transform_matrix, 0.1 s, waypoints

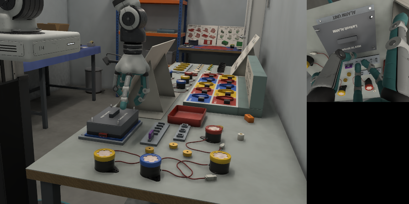R 464 -19 906, 0 0 -100, 91 41 0, 20, tips 0 -19 146, 109 -36 132, 10 14 146, -10 14 146, -112 -36 129. Base. Camera 761 -900 1168, -24 93 -28, 97 26 4
matrix: -0.408 0.913 0.004 0.464 0.913 0.408 0.000 -0.019 -0.001 0.004 -1.000 0.906; gripper: 0.020; thumb: 0.000 -0.019 0.146; index: 0.109 -0.036 0.132; middle: 0.010 0.014 0.146; ring: -0.010 0.014 0.146; little: -0.112 -0.036 0.129
base: 0.000 0.000 0.000

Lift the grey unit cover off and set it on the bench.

matrix: -0.318 0.948 0.003 0.453 0.948 0.318 -0.001 -0.021 -0.002 0.003 -1.000 0.906; gripper: 0.021; thumb: 0.000 -0.019 0.145; index: 0.112 -0.037 0.129; middle: 0.011 0.016 0.147; ring: -0.011 0.015 0.146; little: -0.113 -0.037 0.129
base: 0.000 0.001 -0.001
